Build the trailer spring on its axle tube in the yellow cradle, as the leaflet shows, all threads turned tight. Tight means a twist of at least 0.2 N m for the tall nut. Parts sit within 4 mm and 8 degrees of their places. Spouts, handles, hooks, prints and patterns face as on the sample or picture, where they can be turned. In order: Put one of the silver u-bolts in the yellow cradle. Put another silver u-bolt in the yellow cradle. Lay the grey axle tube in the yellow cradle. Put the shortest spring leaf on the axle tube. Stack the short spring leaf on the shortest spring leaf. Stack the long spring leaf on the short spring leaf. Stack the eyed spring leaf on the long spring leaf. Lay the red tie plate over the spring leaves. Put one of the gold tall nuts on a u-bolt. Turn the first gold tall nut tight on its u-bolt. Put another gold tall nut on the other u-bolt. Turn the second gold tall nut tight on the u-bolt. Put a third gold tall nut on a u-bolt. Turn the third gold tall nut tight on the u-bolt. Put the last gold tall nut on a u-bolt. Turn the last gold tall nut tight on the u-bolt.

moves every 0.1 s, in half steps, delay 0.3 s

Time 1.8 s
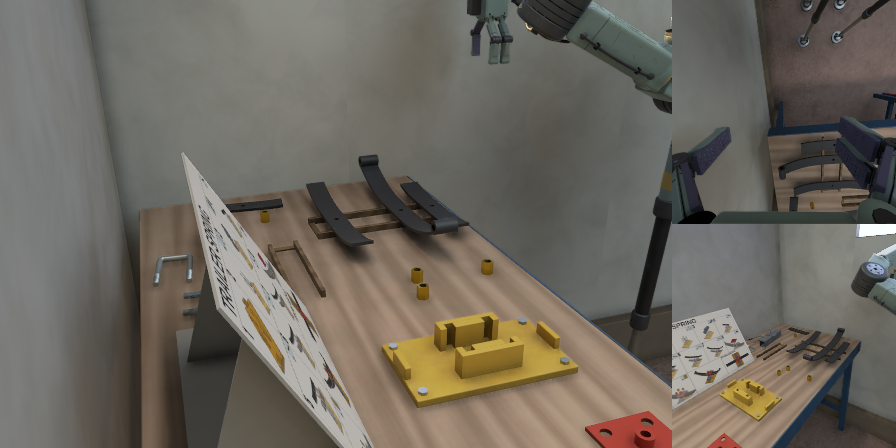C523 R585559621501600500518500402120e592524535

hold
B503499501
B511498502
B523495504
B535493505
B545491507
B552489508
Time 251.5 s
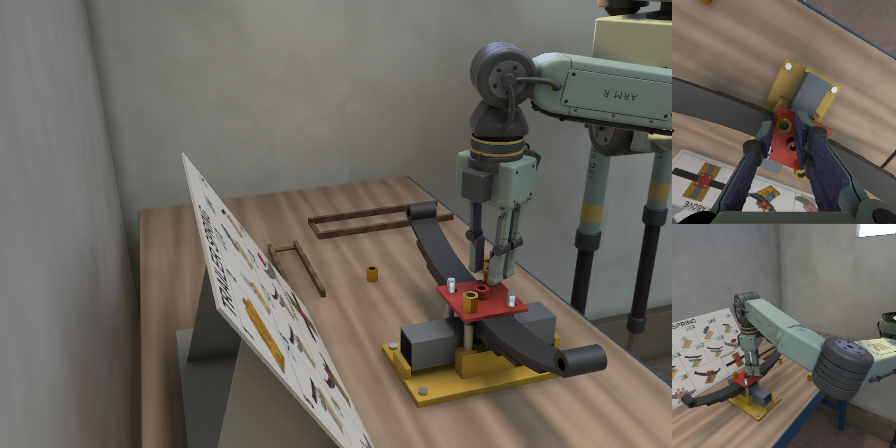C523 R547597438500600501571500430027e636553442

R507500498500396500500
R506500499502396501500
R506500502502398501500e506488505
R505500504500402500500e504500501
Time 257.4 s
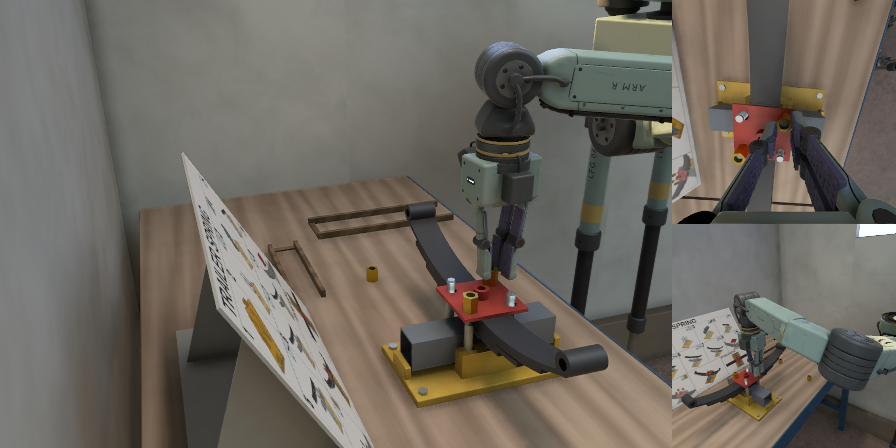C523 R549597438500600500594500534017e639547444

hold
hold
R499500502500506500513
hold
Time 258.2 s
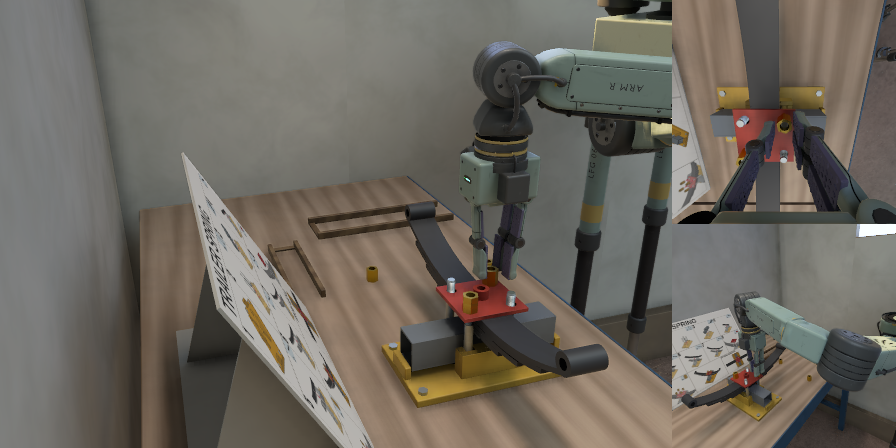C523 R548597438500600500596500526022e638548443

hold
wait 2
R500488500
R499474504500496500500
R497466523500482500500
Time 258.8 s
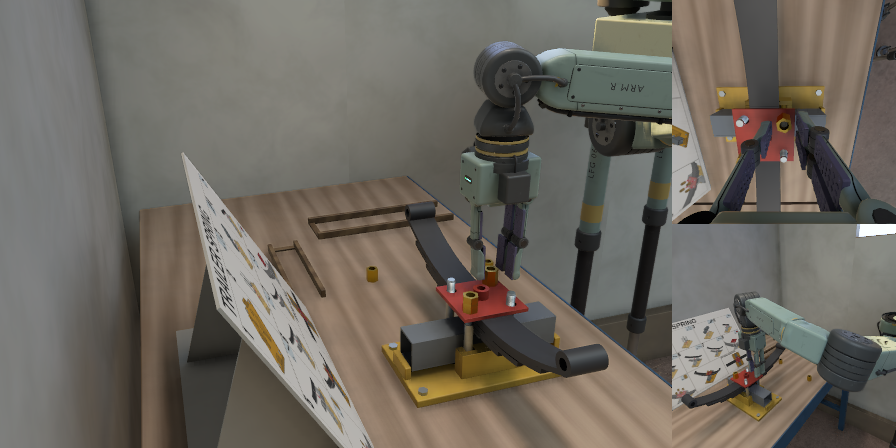C523 R549597438500600500597500525030e638548443

R494470545500464500504
R494488560500444500500
R499506567502428501500e501486506
R504518571502420501500e503500500
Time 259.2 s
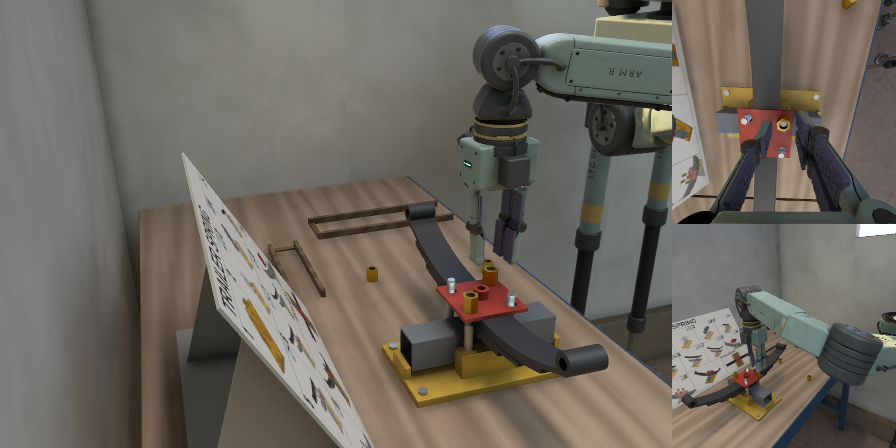C523 R548591441500600500594500534030e638545444

R508524572502420501500e501512496
R511526574502420501500e501512496
R515528577503420500500e503502500
R522530577503422500500e501508498
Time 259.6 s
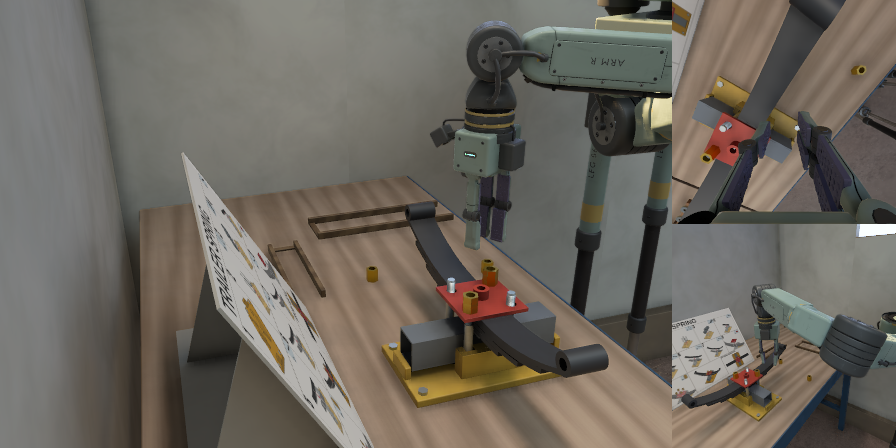C523 R548593456500600500563500577034e638541446

R526534581501422498500e504510495
R529534578503424500500e497516495
R532534578502426501500e498504499
R533534574500430500500e495506496
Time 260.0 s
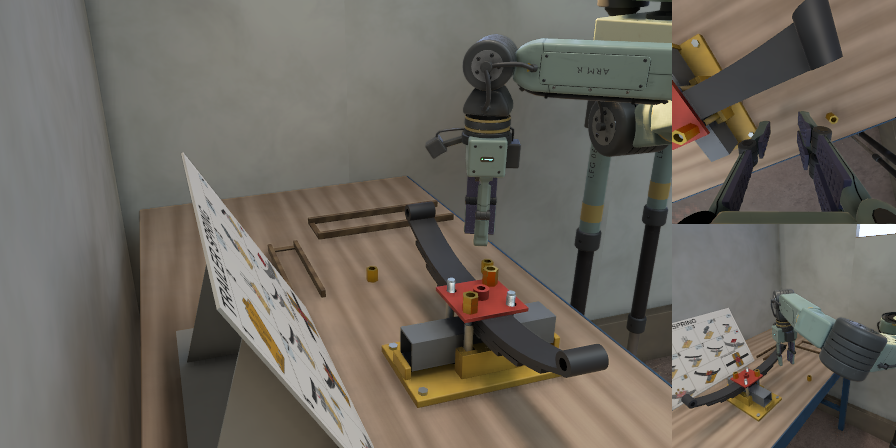C523 R551598471500600500516500599034e638543445

R531534567503438500500e491514495
R523528550503452500500e491508498
R518522535503464500500
R511514522501478498500
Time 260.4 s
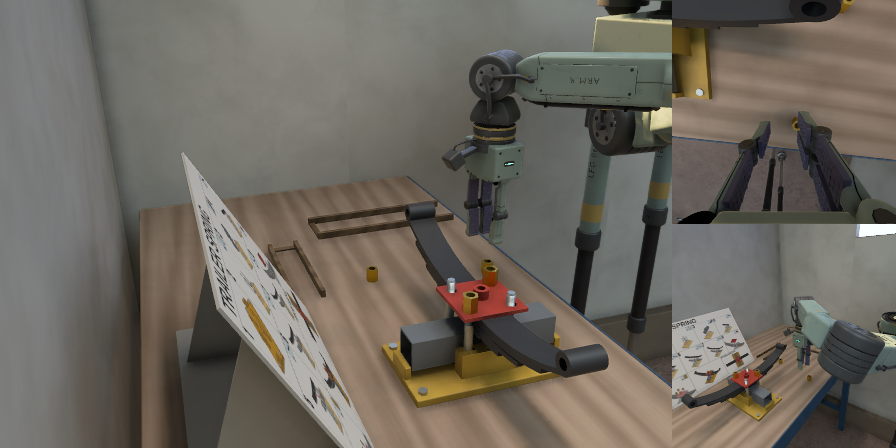C523 R559607490499600499457501590034e638544444

R504506511501490498500
hold
hold
R501500498500500500500
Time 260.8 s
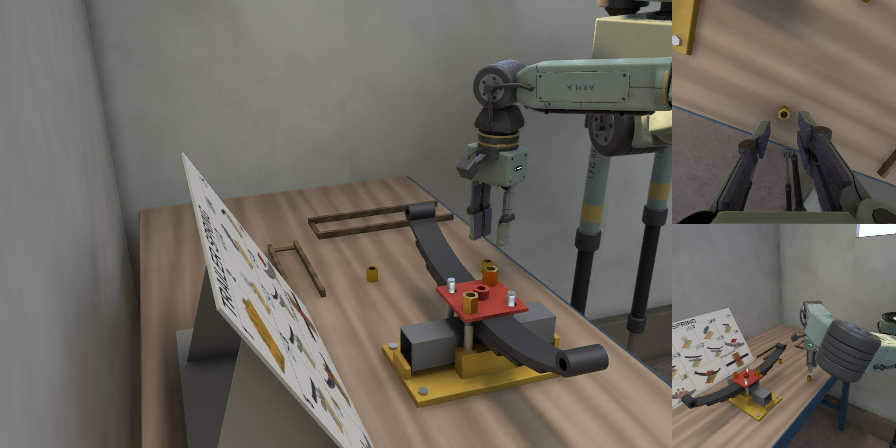C523 R562611497500600500438500578034e636544444

hold
R500502500
R498508499
R498518499
R501532498
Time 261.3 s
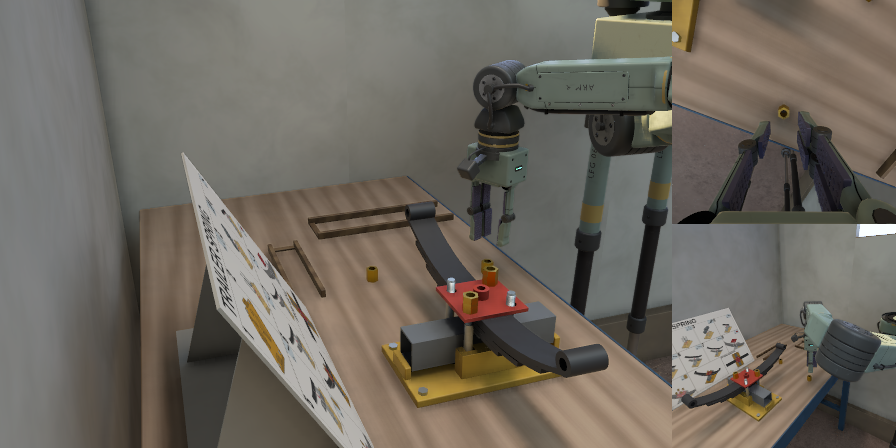C523 R562611497500600500437500578034e636544444

R500542500
R500540500
R500532500
R500518500
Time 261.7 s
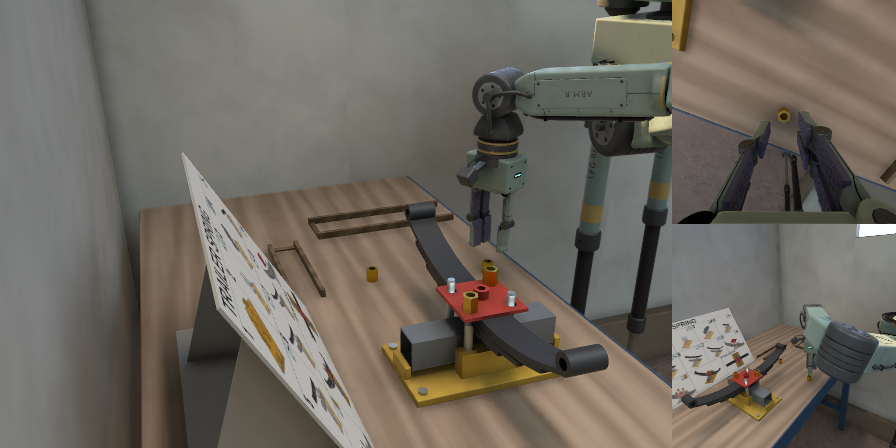C523 R562615496500600500437500578034e636545444

R500508500
hold
hold
hold
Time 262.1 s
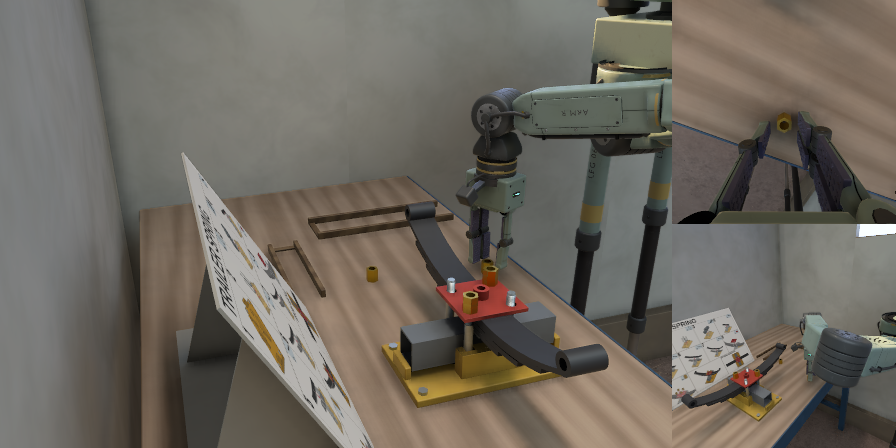C523 R562622496500600500437500578034e634548443

R500500500500500500474
hold
hold
hold
hold
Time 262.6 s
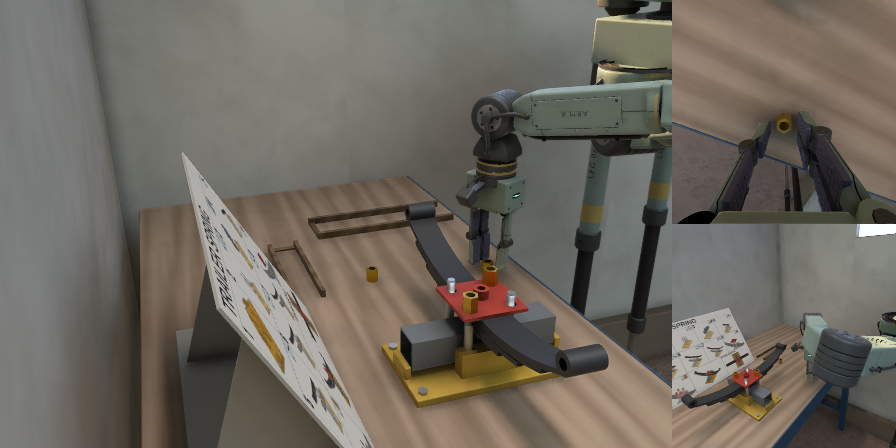C523 R562622496500600500437500578033e634548443

hold
hold
hold
hold
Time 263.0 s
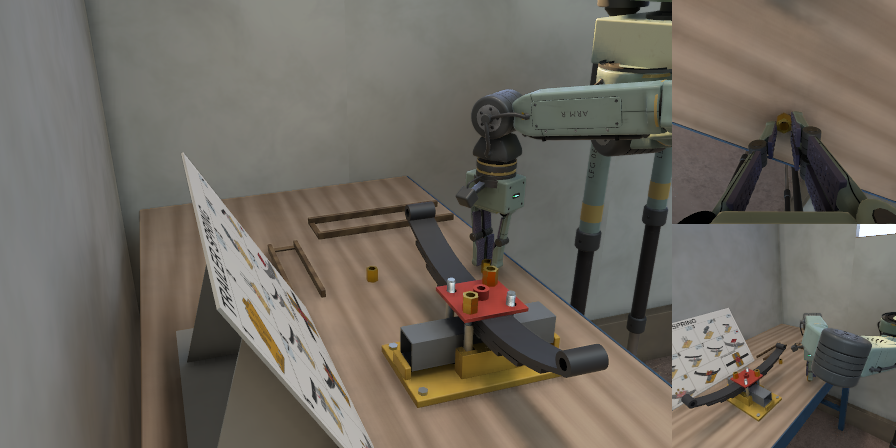C523 R562622496500600500437500578017e634548443

hold
hold
hold
R498488499
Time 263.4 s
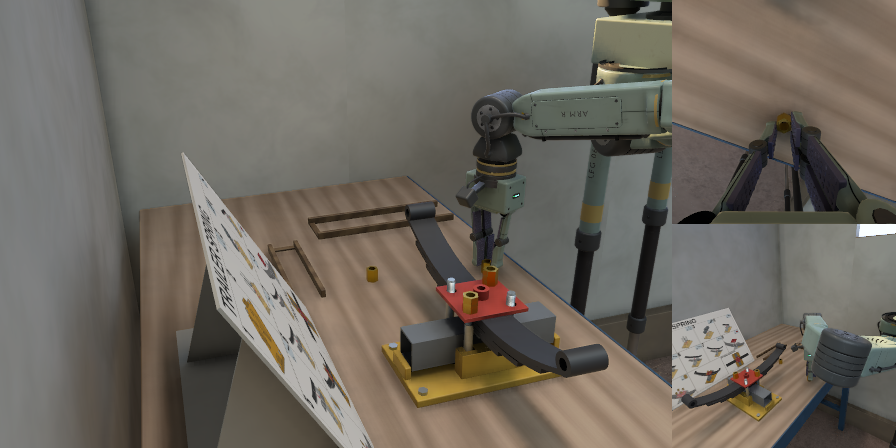C523 R562622496500600500437500578017e634548443

R495470496500498500500
R483446486500490500500
R468428476500480500500e494478508
R456412469500462500500e482494500
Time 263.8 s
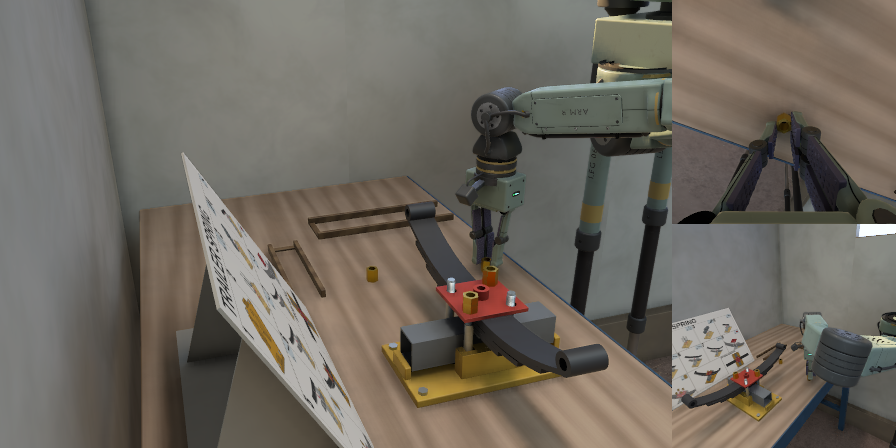C523 R562620496500600500437500578016e634548443

R451404462500448500500e477490502
R452404455500440500500e473490504
R453408451500438500500e473474511
R451412439500434500500e480458518
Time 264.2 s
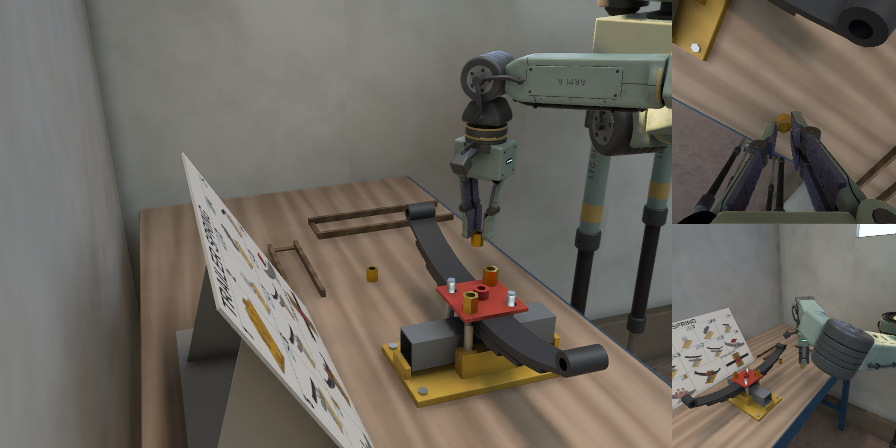C523 R555604491500600500422500563016e633544444

R451422431498434499500e479456519
R455442422497434500500e474486507
R454458411499430502500e473494504
R460480407499428502500e481492505
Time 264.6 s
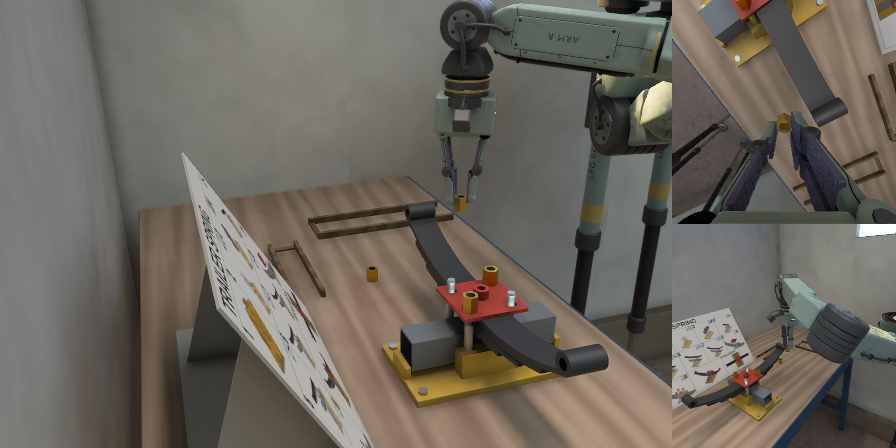C523 R545584479500600501402500521016e629538446

R467498408499426502500
R477516411499426502500
R486528413499424502500
R494534425498426499500
